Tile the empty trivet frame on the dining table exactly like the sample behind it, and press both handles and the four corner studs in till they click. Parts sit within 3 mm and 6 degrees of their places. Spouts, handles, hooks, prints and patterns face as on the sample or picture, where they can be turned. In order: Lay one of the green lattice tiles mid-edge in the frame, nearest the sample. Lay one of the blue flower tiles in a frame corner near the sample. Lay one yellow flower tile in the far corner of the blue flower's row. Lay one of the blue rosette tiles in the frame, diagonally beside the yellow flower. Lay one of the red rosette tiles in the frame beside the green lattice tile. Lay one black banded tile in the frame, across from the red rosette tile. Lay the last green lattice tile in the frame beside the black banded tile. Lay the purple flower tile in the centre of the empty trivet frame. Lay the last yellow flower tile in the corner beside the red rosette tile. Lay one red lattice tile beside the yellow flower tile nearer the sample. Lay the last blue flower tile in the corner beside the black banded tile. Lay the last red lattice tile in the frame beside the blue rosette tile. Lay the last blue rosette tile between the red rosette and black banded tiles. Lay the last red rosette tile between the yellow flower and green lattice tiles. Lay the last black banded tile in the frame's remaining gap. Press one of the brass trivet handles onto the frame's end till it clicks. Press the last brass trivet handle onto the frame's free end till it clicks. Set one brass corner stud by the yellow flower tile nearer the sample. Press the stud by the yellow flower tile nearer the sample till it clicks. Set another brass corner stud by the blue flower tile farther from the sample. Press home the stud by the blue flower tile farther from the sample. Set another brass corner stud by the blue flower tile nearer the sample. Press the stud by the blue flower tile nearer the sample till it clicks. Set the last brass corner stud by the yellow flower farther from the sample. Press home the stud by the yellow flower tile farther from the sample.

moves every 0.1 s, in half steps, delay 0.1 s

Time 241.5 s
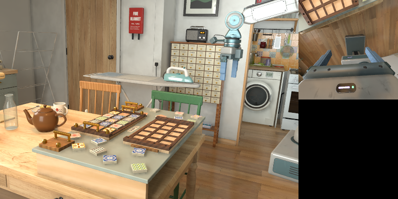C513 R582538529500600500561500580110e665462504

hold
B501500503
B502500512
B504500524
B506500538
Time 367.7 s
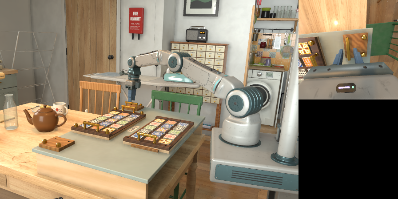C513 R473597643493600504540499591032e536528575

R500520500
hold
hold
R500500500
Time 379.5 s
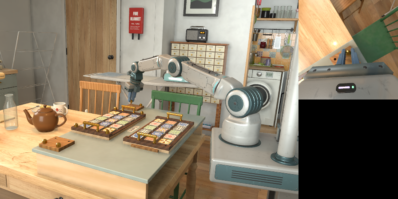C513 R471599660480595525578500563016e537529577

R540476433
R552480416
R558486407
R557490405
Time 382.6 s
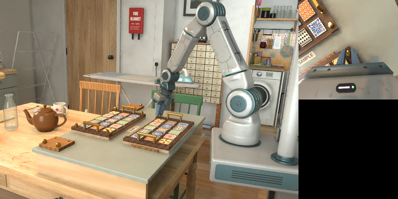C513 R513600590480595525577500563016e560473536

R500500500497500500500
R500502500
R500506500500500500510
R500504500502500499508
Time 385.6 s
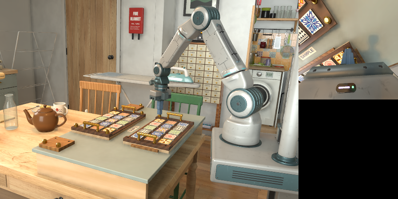C513 R514598589499600501577500563000e555478542

R500500500
R501496502500500500525
R501494502
hold
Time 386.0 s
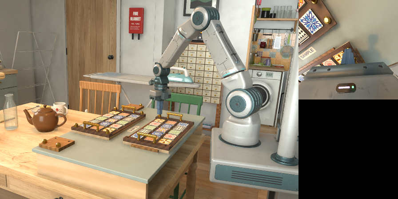C513 R514598590500600500577500563025e556478542

hold
R500502500
R500514500
R500526500
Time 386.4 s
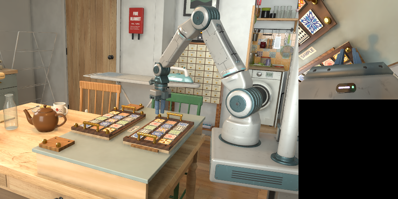C513 R514598590500600500577500563025e556478542

R500520500
R500508500
hold
R500500500500500500484
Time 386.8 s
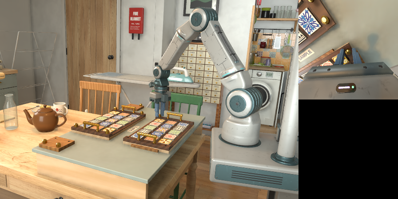C513 R514601590500600500577500563025e554479543

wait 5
R500498500
R500496500
hold
hold
R500498500
R500500500500500500510
R500500500500500500509
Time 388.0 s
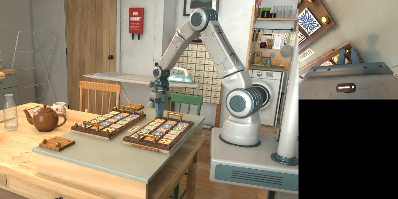C513 R514601590500600500577500563021e554479543

hold
hold
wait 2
R500480500
R498464504
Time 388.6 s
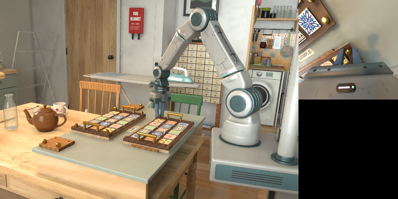C513 R514601590500600500577500563026e555478543

R490462523501494502500
R479476548501488502500
R469486573501484502500
R463490587501482502506
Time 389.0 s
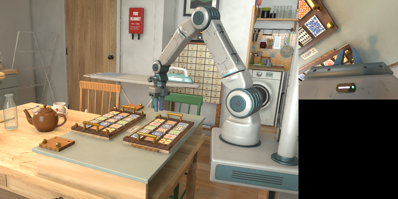C513 R511594597499600501574500568026e555480546

R460492594501480502500
R460496597501480502500
R460500597502482503500
R459502595502482503500
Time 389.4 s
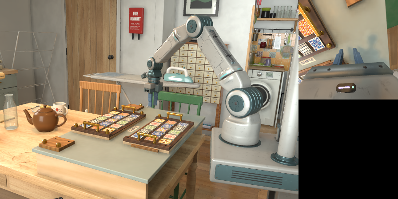C513 R503593616498600501563500577032e550490558

R458506594502482503500
R459510595502482503500
R459512595502482503500
R461514591502482503500
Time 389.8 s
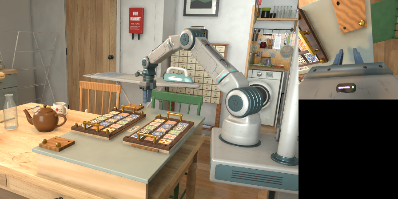C513 R494594636496600502553501585032e546507571

R466516578504484502500
R474516562504484502500
R481512539502488503500
R491508522501494502500
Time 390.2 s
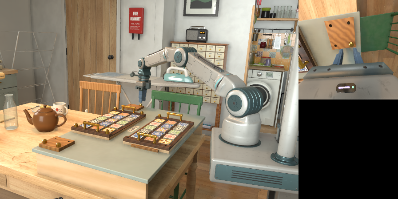C513 R488597651495600502542500591032e542527580

R497502510
hold
hold
hold
hold
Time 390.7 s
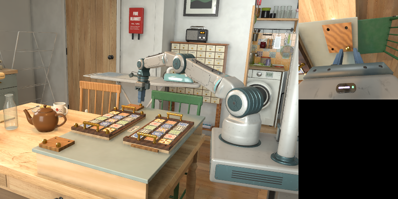C513 R487598653494600503541500591032e542529581

R498516501
R497532502
R496534501
R497520500
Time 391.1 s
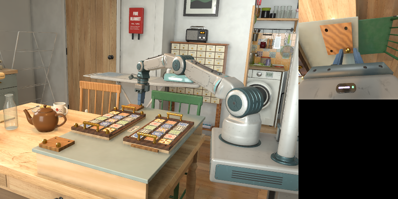C513 R487603653494600503541500591032e541532581

R500508500
R500504500
hold
R500500500500498500476
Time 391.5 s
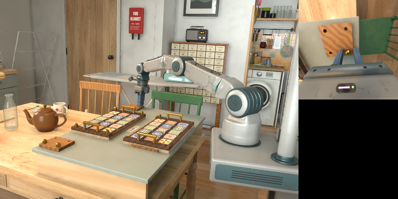C513 R487605653494600503541500591032e541533581

R500498500
hold
hold
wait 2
R500492500
